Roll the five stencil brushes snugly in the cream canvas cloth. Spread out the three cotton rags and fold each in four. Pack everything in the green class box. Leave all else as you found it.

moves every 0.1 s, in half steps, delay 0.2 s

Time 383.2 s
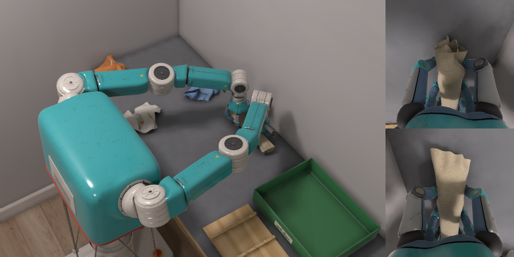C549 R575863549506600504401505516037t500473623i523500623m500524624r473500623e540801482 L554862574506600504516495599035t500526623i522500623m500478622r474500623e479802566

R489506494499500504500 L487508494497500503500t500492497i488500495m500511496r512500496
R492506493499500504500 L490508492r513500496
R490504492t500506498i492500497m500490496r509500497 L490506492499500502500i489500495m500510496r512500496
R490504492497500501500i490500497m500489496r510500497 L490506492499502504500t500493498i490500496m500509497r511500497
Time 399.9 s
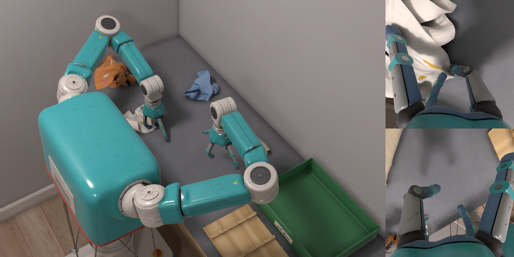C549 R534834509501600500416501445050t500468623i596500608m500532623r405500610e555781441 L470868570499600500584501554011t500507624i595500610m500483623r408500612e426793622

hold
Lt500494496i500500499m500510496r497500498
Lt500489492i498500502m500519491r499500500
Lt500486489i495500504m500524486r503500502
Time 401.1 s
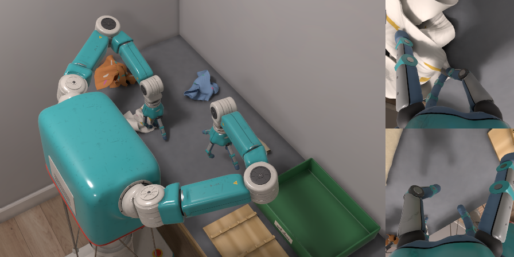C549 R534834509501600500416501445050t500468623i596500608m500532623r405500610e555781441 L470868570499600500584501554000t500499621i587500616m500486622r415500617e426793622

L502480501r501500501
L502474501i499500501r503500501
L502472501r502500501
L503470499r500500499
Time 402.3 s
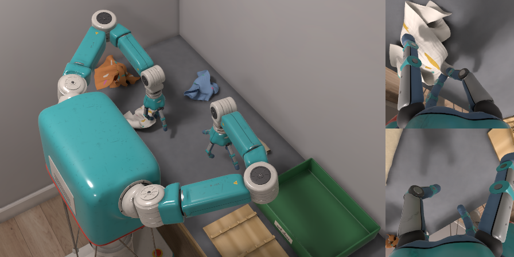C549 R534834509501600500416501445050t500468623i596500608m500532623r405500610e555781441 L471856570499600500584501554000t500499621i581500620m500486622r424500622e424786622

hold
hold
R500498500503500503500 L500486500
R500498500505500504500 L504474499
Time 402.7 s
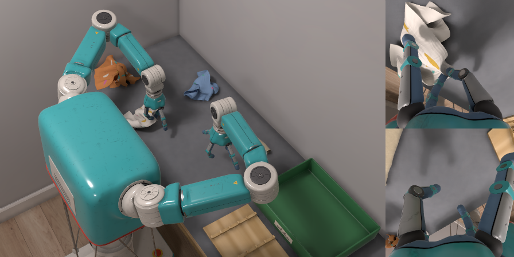C549 R534834509501600500416501445050t500468623i596500608m500532623r405500610e555781441 L472856571499600500584501554000t500499621i581500620m500486622r425500622e424786622

R500500500507500505500 L508460501
R499500502509500505500 L512450502
R501500504511500506500 L516438503e498464493
R501502504512500508500 L518430504e499460491
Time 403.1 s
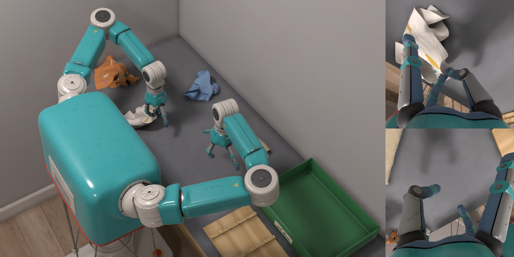C549 R535834510498600504416500445050t500468623i596500608m500532623r405500610e556782439 L473850571499600500584501554000t500499621i581500620m500486622r425500622e424784622

R501504504514500509500 L518424504
R501502504518500510500 L518424504
R502502505517500512500 L518426502
R502504505517500512500 L519424500
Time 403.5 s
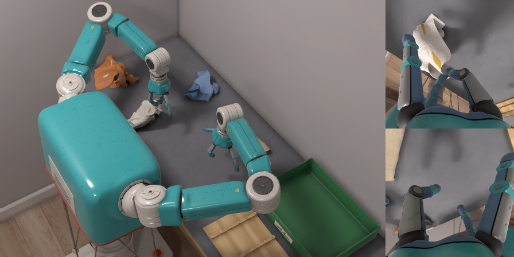C549 R535835511492599513416501445050t500468623i596500608m500532623r405500610e557785435 L477835572499600500584501554000t500499621i581500620m500486622r425500622e424776620

R502504507519500513500 L522424499
R502504505519500513500 L523426495
R502504505519500513500 L525426490
R502504507519500513500 L526428486
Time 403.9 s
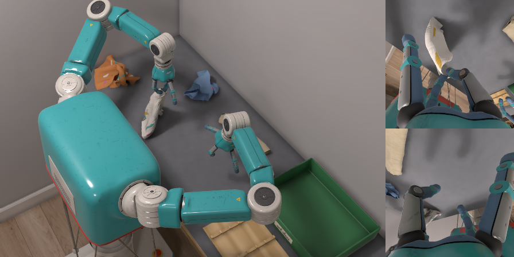C549 R536837513483595527416500445050t500468623i596500608m500532623r405500610e557789429 L482819572499600500584501554000t500499621i581500620m500486622r425500622e425770617

R502504507517500512500 L526428486
R502504507518500510500e498516476 L526428486e524466472
R502504505518500510500 L527428484e523464470
R501504504517500512500 L527430482
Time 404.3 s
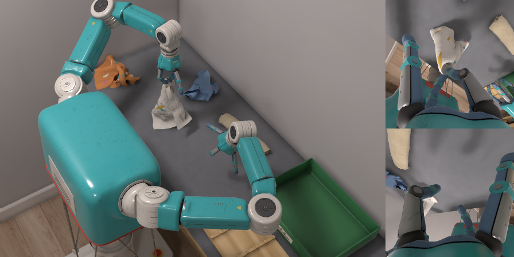C549 R536838515475589539416500445050t500468623i596500608m500532623r405500610e557794424 L488804570499600500584501554000t500499621i581500620m500486622r425500622e430764613

R501502504516500510500 L529436478
R503502503513500506500 L529444472
R501502503510500508500 L527458465
R499500502508500507500 L524472462
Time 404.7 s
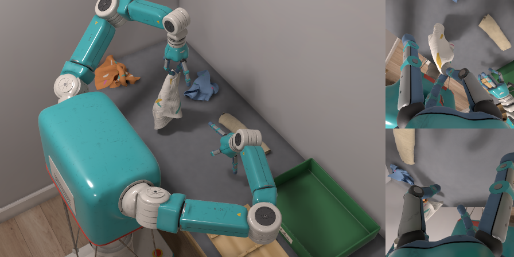C549 R537839516469581549416501445050t500468623i596500608m500532623r405500610e557798419 L494790566499600500584501554000t500499621i581500620m500486622r425500622e436757606

R499498502505500504500 L517484470
R499498502506500502500 L512488479
L504492489
hold
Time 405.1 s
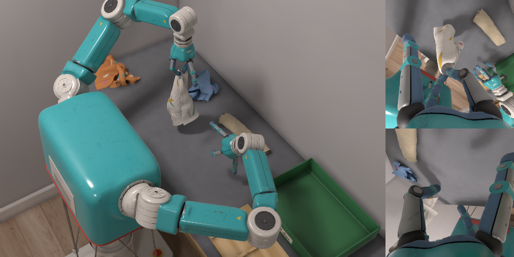C549 R537840517466577553416501445050t500468623i596500608m500532623r405500610e556801417 L499785559499600500584500554000t500499621i581500620m500486622r425500622e443753599

L498498499
hold
hold
R498498499
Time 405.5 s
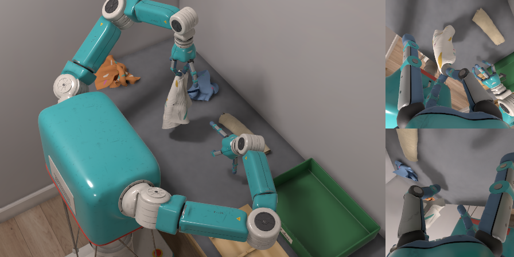C549 R537840517465577554416501445050t500468623i596500608m500532623r405500610e556802416 L500784558499600500584500554000t500499621i581500620m500486622r425500622e444753598

hold
hold
hold
hold
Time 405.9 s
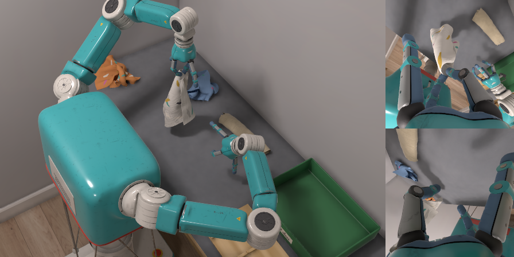C549 R537840517465577554416501445050t500468623i596500608m500532623r405500610e556802416 L500785558499600500584500554000t500499621i581500620m500486622r425500622e444753598

hold
hold
hold
hold
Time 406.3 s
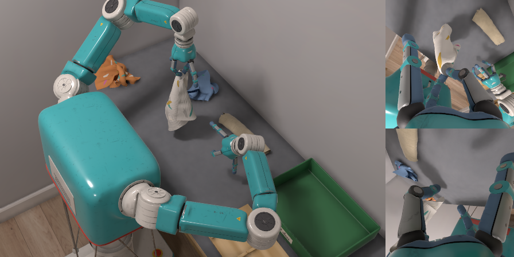C549 R537840517465577554416501445050t500468623i596500608m500532623r405500610e556802416 L500785558499600500584500554000t500499621i581500620m500486622r425500622e444753598

hold
hold
hold
hold
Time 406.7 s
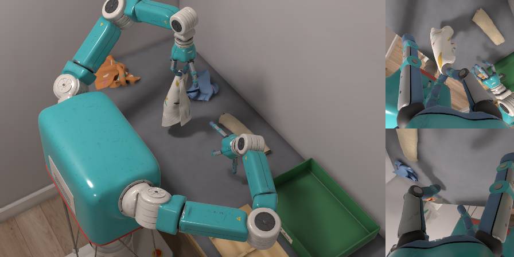C549 R537840517465577554416501445050t500468623i596500608m500532623r405500610e556802416 L500785558499600500584500554000t500499621i581500620m500486622r425500622e444753598

hold
hold
hold
hold
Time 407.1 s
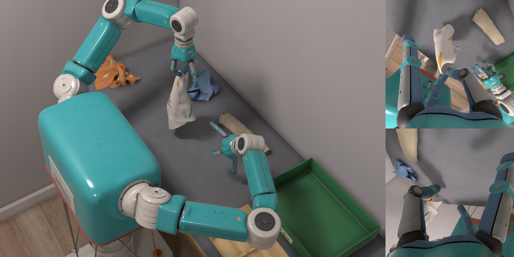C549 R537840517465577554416501445050t500468623i596500608m500532623r405500610e556802416 L500785558499600500584500554000t500499621i581500620m500486622r425500622e444753598

hold
hold
hold
hold
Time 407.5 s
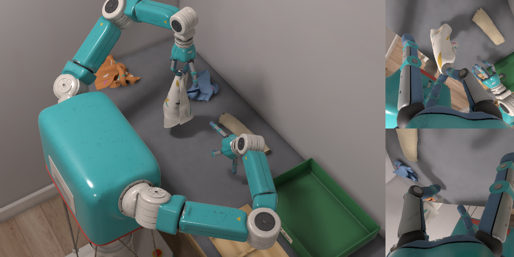C549 R537840517465577554416501445050t500468623i596500608m500532623r405500610e556802416 L500785558499600500584500554000t500499621i581500620m500486622r425500622e444753598

hold
hold
hold
hold
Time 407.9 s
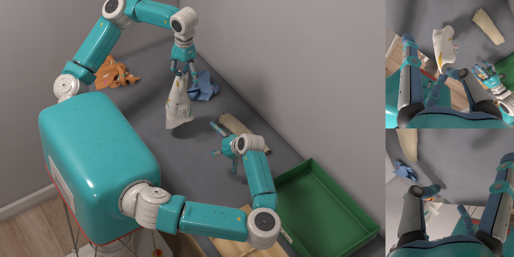C549 R537840517465577554416501445050t500468623i596500608m500532623r405500610e556802416 L500785558499600500584500554000t500499621i581500620m500486622r425500622e444753598

hold
hold
hold
hold
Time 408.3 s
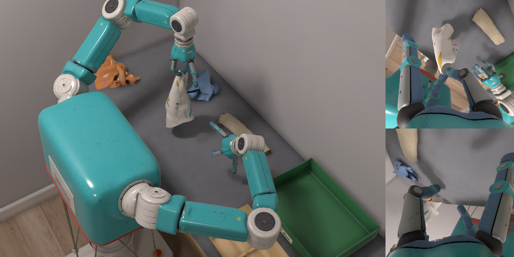C549 R537840517465577554416501445050t500468623i596500608m500532623r405500610e556802416 L500785558499600500584500554000t500499621i581500620m500486622r425500622e444753598

hold
hold
hold
hold
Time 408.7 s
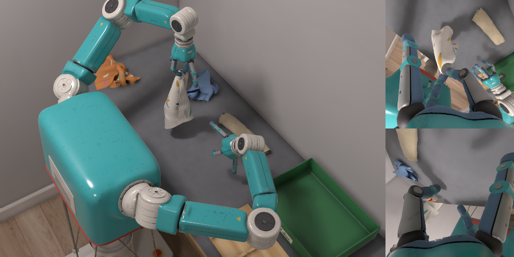C549 R537840517465577554416501445050t500468623i596500608m500532623r405500610e556802416 L500785558499600500584500554000t500499621i581500620m500486622r425500622e444753598

hold
hold
hold
hold
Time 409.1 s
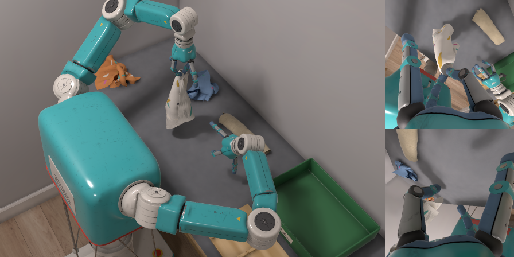C549 R537840517465577554416501445050t500468623i596500608m500532623r405500610e556802416 L500785558499600500584500554000t500499621i582500620m500486622r425500622e444753598

hold
hold
hold
hold
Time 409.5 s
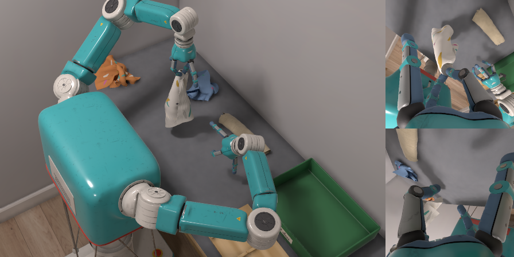C549 R537840517465577554416501445050t500468623i596500608m500532623r405500610e556802416 L500785558499600500584500554000t500499621i582500620m500486622r425500622e444753598

hold
hold
hold
hold
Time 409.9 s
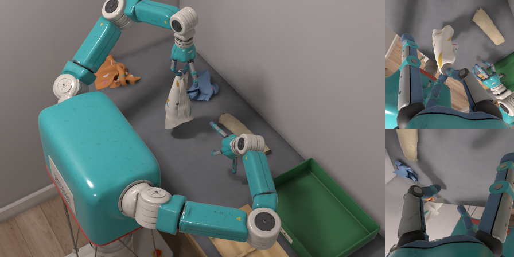C549 R537840517465577554416501445050t500468623i596500608m500532623r405500610e556802416 L500785558499600500584500554000t500499621i582500620m500486622r425500622e444753598

hold
hold
hold
hold
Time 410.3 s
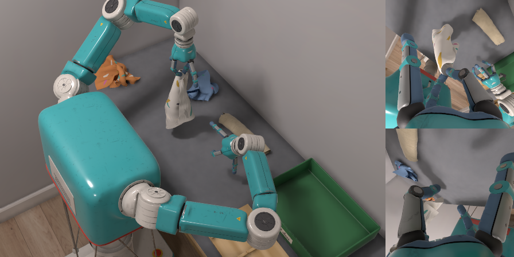C549 R537840517465577554416501445050t500468623i596500608m500532623r405500610e556802416 L500785558499600500584500554000t500499621i582500619m500486622r425500622e444753598

hold
hold
hold
hold
hold
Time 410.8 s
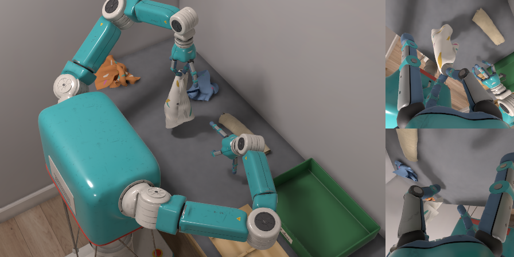C549 R537840517465577554416501445050t500468623i596500608m500532623r405500610e556802416 L500785558499600500584500554000t500499621i582500619m500486622r425500622e444753598

hold
hold
hold
hold
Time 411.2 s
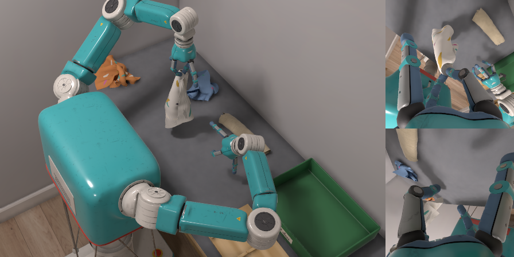C549 R537840517465577554416501445050t500468623i596500608m500532623r405500610e556802416 L500785558499600500584500554000t500499621i582500619m500486622r425500622e444753598

R497496501501500503500t500502500m500498500r499500499 L498498499500494500500
R495496502503500503500t500503499m500496499 L498498499500488500500
R494496506507500505500t500508498i497500502m500488497r501500500 L498496499500480500500
R493494508509500505500t500503499i499500500m500496499r499500499 L498496499500476500500
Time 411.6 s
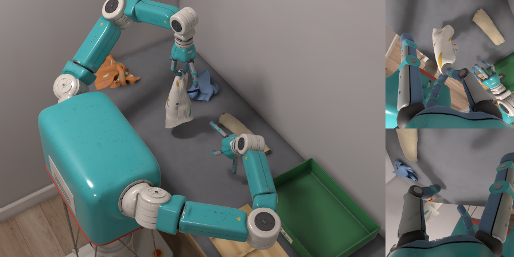C549 R537840517465576554416500445049t500469623i596500608m500531623r405500610e556802417 L500785558499600500583500556000t500499621i582500619m500486622r425500622e444753598

R493494508509500505500t500506499i498500502m500492498r500500499 L498496499500474500500
R492494510511500506500t500497501i502500498m500505501r497500497 L498498499500474500500
R490494509512500508500 L499496497500474500500
R490496509512500508500r494500495 L499496497500474500500
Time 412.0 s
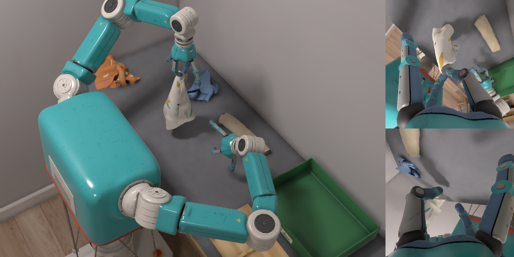C549 R536839519462572558416501445036t500474622i595500610m500524621r407500612e556804416 L500785558499600500573500569000t500499621i583500619m500486622r425500622e443752597

R490494509510500508500 L499498497500474500500
R492494510510500508500i502500498m500501501r497500497 L498498499500474500500
R492494510510500508500i502500498r498500498 L498496499500474500500
R490496509513500506500i502500498 L498496499500474500500
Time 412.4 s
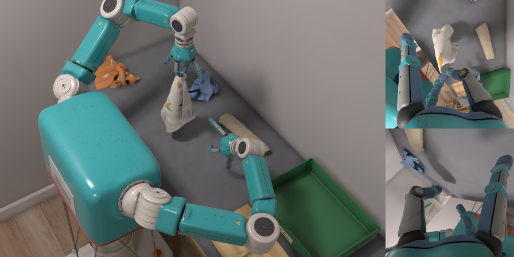C549 R534839522458564564416500445044t500471623i593500611m500528622r405500610e556808416 L500785558499600500558500582000t500499621i583500619m500486622r425500622e443751597

R490494511513500506500i502500498 L498498499500474500500
R490494511512500508500i502500498 L498498499500474500500
R490494509510500508500i502500498 L499498497500476500500
R490494509511500506500 L499496497500476500500
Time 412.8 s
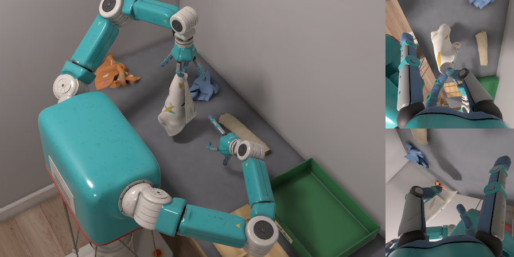C549 R532838524455557569416501445044t500471623i592500613m500529623r405500610e555812416 L500785558499600500541500591000t500499621i583500619m500486622r425500622e442750597

R490494509513500506500 L496496499500474500500
R492496510512500508500 L498498499500474500500
R492496510510500508500 L498498499500474500500
R492494512510500508500 L498496499500474500500
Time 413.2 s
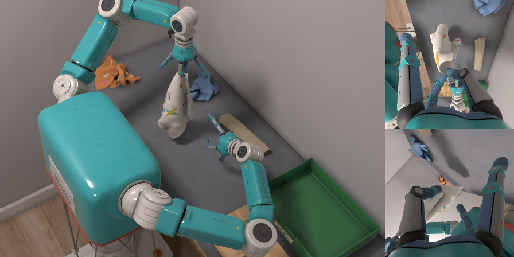C549 R530837527452548574416501445044t500471623i590500614m500529623r405500610e555816416 L500784558499600500523500597000t500499621i583500619m500486622r425500622e441748596

R490494511512500508500 L498496499500474500500
R490494509513500506500 L499498497500474500500
R492494510511500506500 L499498497500474500500
R492494510510500508500 L498496499500474500500
